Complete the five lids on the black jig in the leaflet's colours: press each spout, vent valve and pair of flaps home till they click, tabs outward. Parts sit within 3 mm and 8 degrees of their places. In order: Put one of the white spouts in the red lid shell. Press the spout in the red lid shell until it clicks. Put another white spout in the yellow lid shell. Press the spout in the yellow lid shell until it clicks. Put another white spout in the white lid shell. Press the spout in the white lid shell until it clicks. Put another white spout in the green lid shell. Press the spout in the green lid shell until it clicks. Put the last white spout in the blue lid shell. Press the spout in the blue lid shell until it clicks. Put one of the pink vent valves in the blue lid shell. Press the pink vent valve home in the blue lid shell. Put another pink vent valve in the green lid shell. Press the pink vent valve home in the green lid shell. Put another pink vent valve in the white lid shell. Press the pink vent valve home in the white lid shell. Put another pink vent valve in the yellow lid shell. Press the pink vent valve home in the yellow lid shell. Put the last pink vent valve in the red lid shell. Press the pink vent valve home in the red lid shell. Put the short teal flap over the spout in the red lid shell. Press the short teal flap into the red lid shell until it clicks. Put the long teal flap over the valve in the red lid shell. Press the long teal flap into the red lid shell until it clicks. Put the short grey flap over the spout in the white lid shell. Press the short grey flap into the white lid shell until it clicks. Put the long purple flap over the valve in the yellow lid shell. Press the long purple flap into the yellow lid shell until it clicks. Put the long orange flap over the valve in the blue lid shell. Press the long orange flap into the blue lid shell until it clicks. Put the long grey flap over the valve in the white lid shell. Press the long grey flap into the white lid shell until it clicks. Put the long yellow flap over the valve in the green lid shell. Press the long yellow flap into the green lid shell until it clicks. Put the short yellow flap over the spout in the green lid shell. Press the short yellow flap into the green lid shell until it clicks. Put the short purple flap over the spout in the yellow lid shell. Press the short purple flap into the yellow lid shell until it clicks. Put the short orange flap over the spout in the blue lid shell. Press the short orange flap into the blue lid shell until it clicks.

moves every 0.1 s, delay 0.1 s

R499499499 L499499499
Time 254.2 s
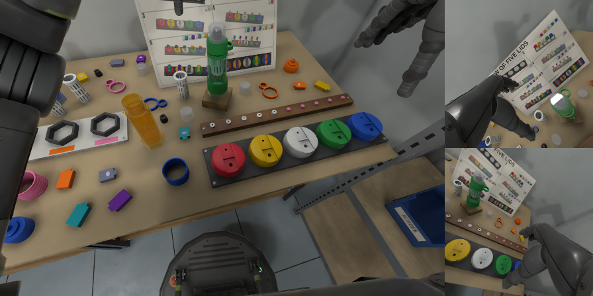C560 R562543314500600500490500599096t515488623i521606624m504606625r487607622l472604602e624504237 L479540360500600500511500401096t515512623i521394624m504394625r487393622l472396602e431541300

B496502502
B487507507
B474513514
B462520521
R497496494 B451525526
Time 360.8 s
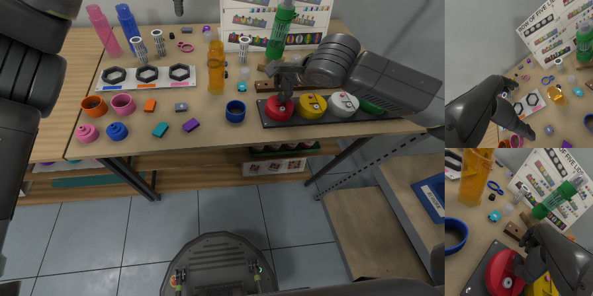C560 R544599355499600506490494599008t517530607i518564608m506543574r490540566l479539559e615560287 L479540360500600500511500401096t515512623i521394624m504394625r487393622l472396602e432541300

R500471498
R499466498t500500499
R498472498t500501498
R499483499
R499492500t500501499
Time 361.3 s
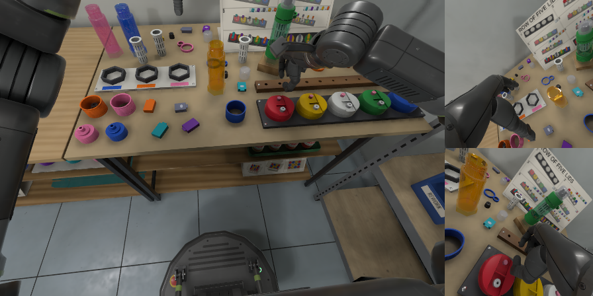C560 R544586354499600506490494599009t517529607i518564608m506543574r490541566l479539559e614556288 L479540359500600500511500401096t515512623i521394624m504394625r487393622l472396602e432541300

hold
hold
R499499498
hold
Rt501497504i499504506
Rt500487514i497517515
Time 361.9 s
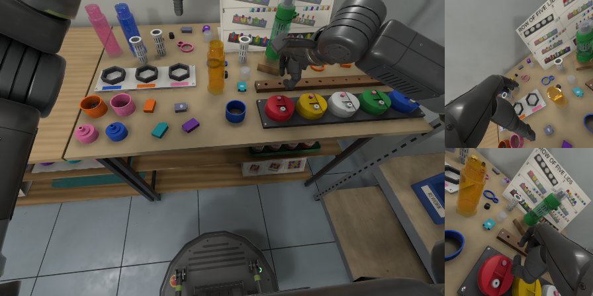C560 R544586354499600506490494599009t517529607i518564608m506543574r490541566l479539559e614556288 L479540359500600500511500401096t515512623i521394624m504394625r487393622l472396602e431541300

Rt500474517i497532516
Rt500466512i499534508
Rt498472503
Ri501509498
Rt498494498
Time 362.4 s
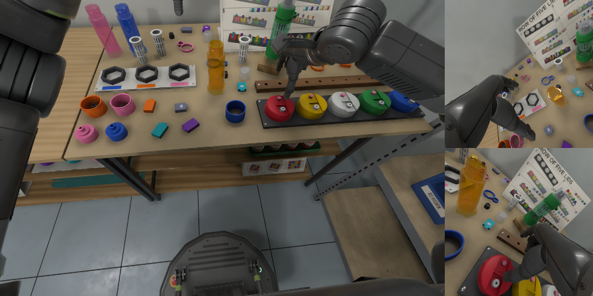C560 R544586354499600506490494599068t517491624i515604624m506543574r490540566l479539559e614556288 L479540359500600500511500401096t515512623i521394624m504394625r487393622l472396602e431541300

hold
hold
R497499502500496500500t500508502i500497501
R493499506499492500500t500513501i500492501
R487500511499485499500t500516501i500488501e495498506
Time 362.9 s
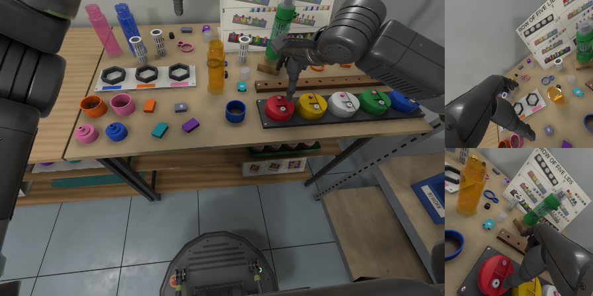C560 R543586355499600506487494599066t515492624i515602625m506543574r490540566l479539559e614556289 L479540359500600500511500401096t515512623i521394624m504394625r487393622l472396602e431541300

R483501515499480499500t500512500i500490500
R480501518499476499500t500512500
R479501519499474500500t500512500i500493499
R479501519499474500500t500512500i500489500
R479502519500474500500t500509500i500489500
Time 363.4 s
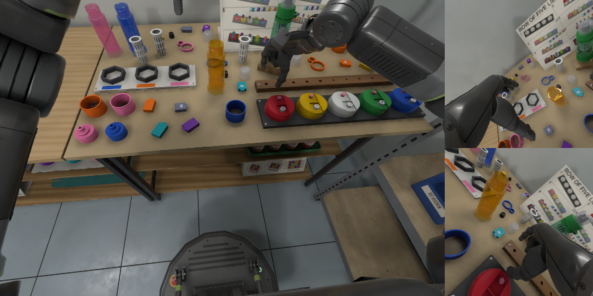C560 R534587364499600502447497585034t515515624i515584625m506543574r490541566l479539559e607556295 L479540359500600500511500401096t515512623i521394624m504394625r487393622l472396602e432541300

R479502520500473499500t500502500i500489500
R479502520500473499500t500501500i500495500
R479501519499474499500t500502500i500496500
R479502518500475499500t499500500i500498500
R482506516500478499500t500505499i500492499m500500498r500500498l500500498
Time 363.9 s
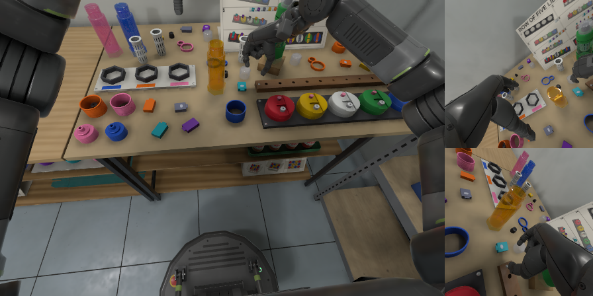C560 R524589374499600500417499556024t515519624i515574626m506543574r490541566l479539559e592557304 L479540359500600500511500401096t515512623i521394624m504394625r487393622l472396602e432541299

R486511513500482499500t500501500i500498500m500500501r500500501l501500500
R492513507500489499500i500501500r500500501l500500501
R496513502l500500501
R499508499
R500502498501500500500
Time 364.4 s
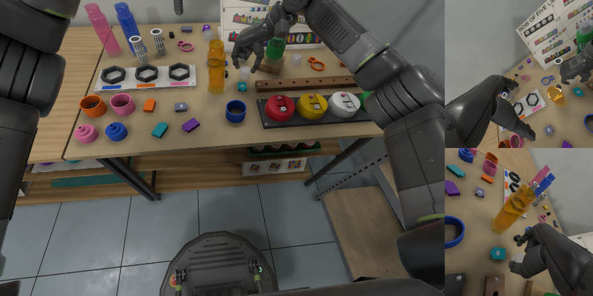C560 R520595378500600499407500537022t515521624i515573625m506543574r490540566l479539560e583560308 L479540359500600500511500401096t515512623i521394624m504394625r487393622l472396602e432541299

hold
hold
hold
R498504495
R496510491e505504498
R496517487500499500500
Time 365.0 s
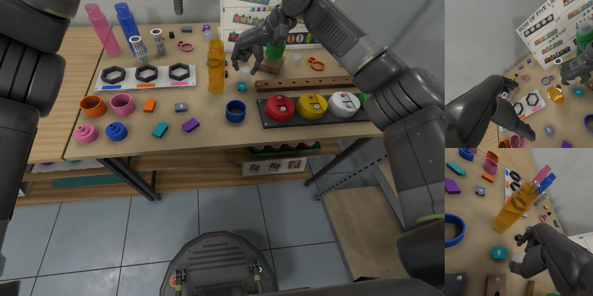C560 R519596377500600500407500536023t515520624i515573625m506543575r490540566l478539560e585561307 L479540359500600500511500401096t515512623i521394624m504394625r487393622l472396602e432541299

R496520487
R497519491
R499514495
R500507498
hold
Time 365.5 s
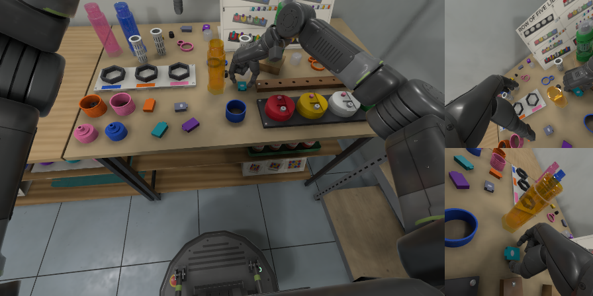C560 R518605373500600500407500536023t515520624i515573625m506543575r490540566l478539560e587565305 L479539359500600500511500401096t515512623i521394624m504394625r487393622l472396602e432541299

R499499499
Rt500503500i500497500
Rt500506500i500495500
hold
Rt500505500i500495500
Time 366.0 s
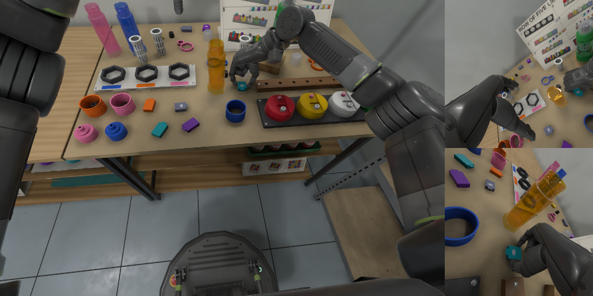C560 R518605373500600500407500536016t515525624i515569626m506543575r490540566l478539560e587565305 L479539359500600500511500401096t515512623i521394624m504394625r487393622l472396602e432541299

Rt500504500i500495500
Rt500502499i500497499
Rt500507498i501492498m500500498r500500498l500500499
Rt501513496i502487496m500500497r500500497l501500497
Rt501514496i502487496m500500497r500500497
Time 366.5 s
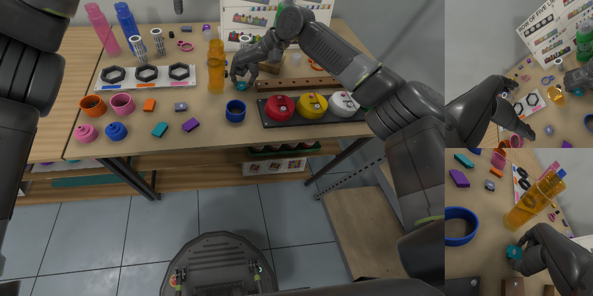C560 R518605373500600500407500536013t515527624i516567625m506543573r490540564l479539558e587565305 L479540359500600500511500401096t515512623i521394624m504394625r487393622l472396602e432541299

Ri502486496m500500497r500500497l501501497
Rm500500497r500500497
Rm500500497r500500497l500500498
Rm500500497r500500497l500500498
hold
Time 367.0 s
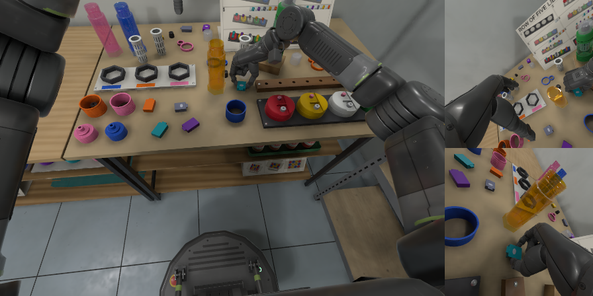C560 R518605373500600500407500536013t516527624i516567625m507543568r490540560l479540554e587565305 L479539359500600500511500401096t515512623i521394624m504394625r487393622l472396602e432541299

R499494499m500500497r500501497l500501498
R499485499
R500471498m500500497r500501498l500501498
R502457497500499500500
R512457488500497500500
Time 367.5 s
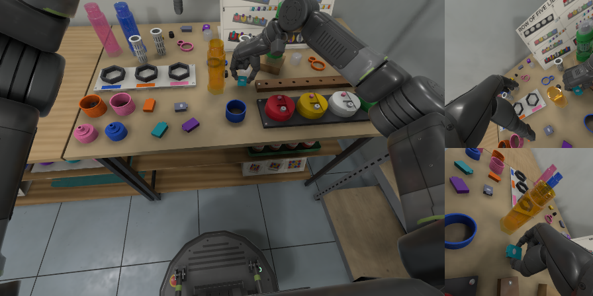C560 R519595373500600500406500535013t516527624i516567625m507543564r490541557l478541552e587561306 L479539359500600500511500401096t515512623i521394624m504394625r487393622l472396602e432541299

R526471475500493500500m500501499r500501499l500501499e527489488
R539489464500491499500e540497478
R544496459500490500500
R541499461499490500500
R537500465499490500500
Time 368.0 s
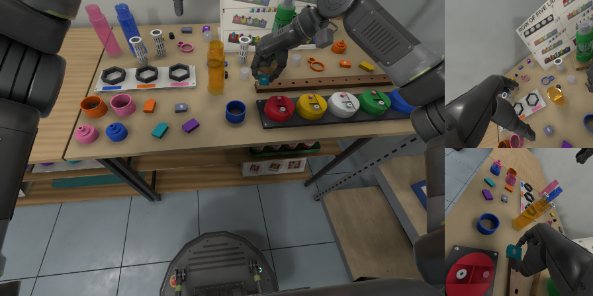C560 R536589358500600501402500522013t516527624i516567625m507544563r490542556l478542551e605559296 L479540359500600500511500401096t515512623i521394624m504394625r487393622l472396602e431541300

R529499472499492500500
R520499480499495500500
R511499488500497500500
R504500494
hold
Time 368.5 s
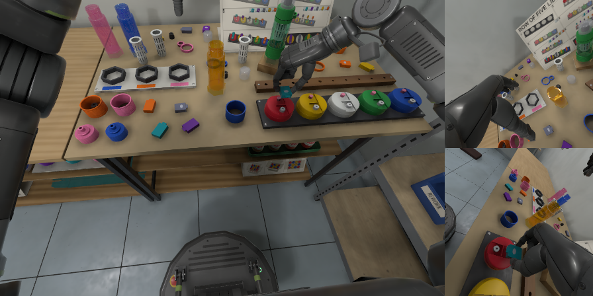C560 R546589349500600501401500513013t516527624i516567625m507544563r490542556l478542551e614560288 L479540359500600500511500401096t515512623i521394624m504394625r487393622l472396602e431541300

R499499499499500499500
hold
hold
R499499494
R498500488
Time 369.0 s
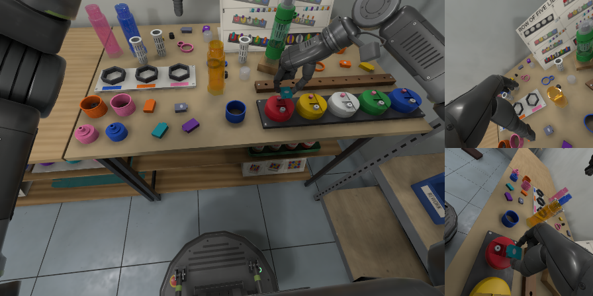C560 R546589348501600500401501513013t516527624i516567625m507544563r490542556l478542551e614560288 L479540359500600500511500401096t515512623i521394624m504394625r487393622l472396602e431541300

R498501481500499501500
R497501478
R497501481
R498501487
R499504493
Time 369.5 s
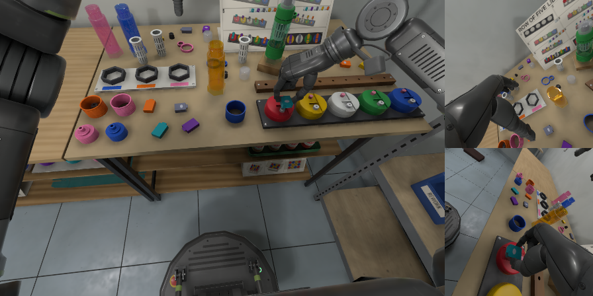C560 R545590340500600500401500512013t516527624i516567625m507544563r490542556l478542551e618561284 L479540359500600500511500401096t515512623i521394624m504394625r487393622l472396602e431541300

R499508497
R499511499e502501498
R499510499
R500507499
R499504499
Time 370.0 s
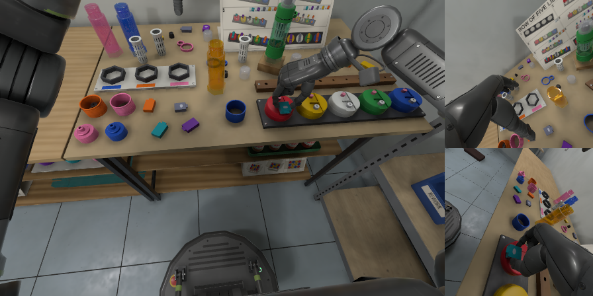C560 R545594339500600500401500512013t516527624i516567625m507544563r490542556l478542551e619561282 L479540359500600500511500401096t515512623i521394624m504394625r487393622l472396602e431541300

R499501500
R499499501t501510498i501490498r500501500
R499499501t500503499i500497499
Rt500499500i500501500r500499500
Rt500499500i500501500r500499500
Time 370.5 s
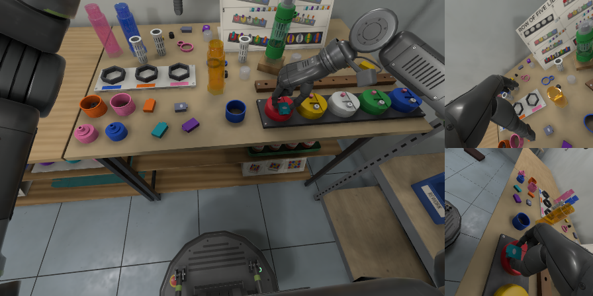C560 R545595340500600500401500512015t516526624i516567625m507544563r490542556l478542551e618561283 L479540359500600500511500401096t515512623i521394624m504394625r487393622l472396602e431541300

Rt500499500i500502500
Rt500498500i500503500
Rt500497500i500503500
Rt500497500i500503500
hold
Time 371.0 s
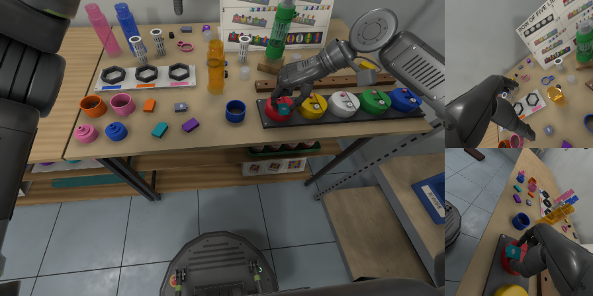C560 R545595340500600500401500512020t515523624i516571625m507544563r490542556l478542551e618561283 L479540359500600500511500401096t515512623i521394624m504394625r487393622l472396602e431541300

Ri500502500
hold
Ri501501500
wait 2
R499490499t500501500
R501483499
R508484497t500499500i499500500m500499504r500499502l500499501
R515493495m500500506r500499506l501497503
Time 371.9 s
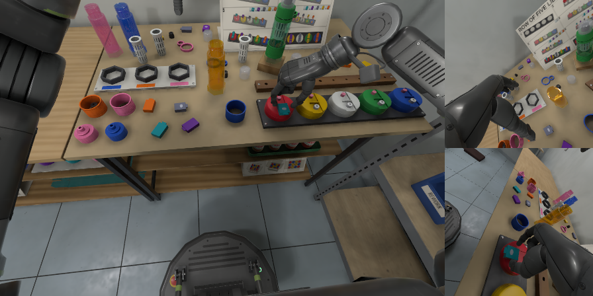C560 R545591340500600500401500512021t516523624i517573625m507544563r490542556l478542551e619560283 L479540359500600500511500401096t515512623i521394624m504394625r487393622l472396602e431541300

R516499495t500498500m500500506r500499505l500498504
R513502496m500500506l501499506
R507505497m500500505r500500502
R502507498i499501501l501500504
R499509499r500500502l500500502
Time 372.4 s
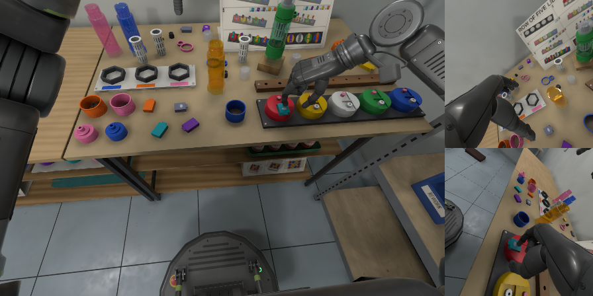C560 R551592338499600500401500513022t515521624i516573625m507544573r490540562l479540558e622560279 L479540359500600500511500401096t515512623i521394624m504394625r487393622l472396602e431541300

R499508499m500500501r500500502
R500508499t500499501
R500508499500500499500i500502500r500500502
hold
Ri500503501
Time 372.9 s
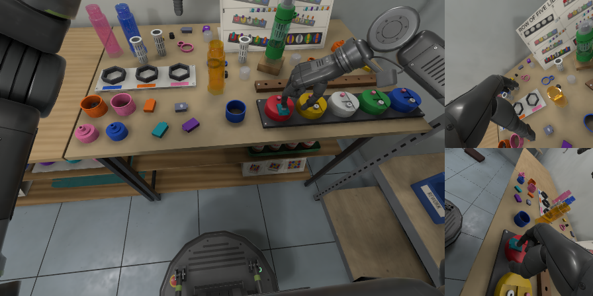C560 R551593339498600501401498512022t515520625i515571625m507544574r491540565l478540559e622561279 L479540360500600500511500401096t515512623i521394624m504394625r487393622l472396602e432541300

hold
R501503499i500504501
R501496499
R492491498500501498500i500504501
R476487496503502498500
R460488493505503498500i500499500
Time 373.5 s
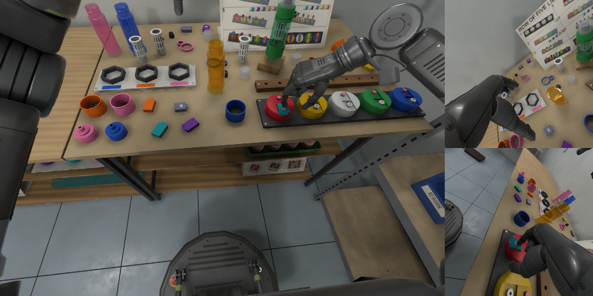C560 R549591338499600501401499513025t515520625i515575626m507544574r491540566l479540559e621560280 L479540359500600500511500401096t515512623i521394624m504394625r487393622l472396602e431541300

R449493491507504498500e486497518
R444497490507504499500i500498499
R443499491508504499500
R443499491508505499500
R442499491508505499500
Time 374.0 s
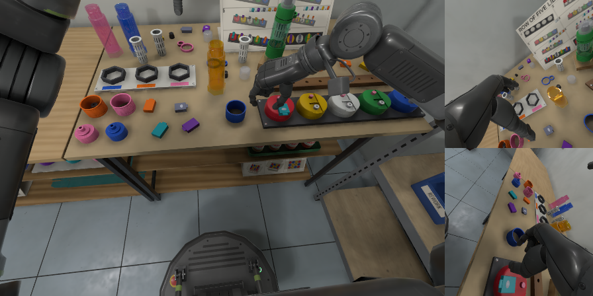C560 R524589335503599513402500520024t515520625i515573625m507544574r491540566l479540559e610560292 L479540359500600500511500401096t515512623i521394624m504394625r487393622l472396602e431541300

R443499490507505499500
R443499490507504498500e457498530
R443499491507504498500e453496529
R442499491508505498500
R443499491508505498500
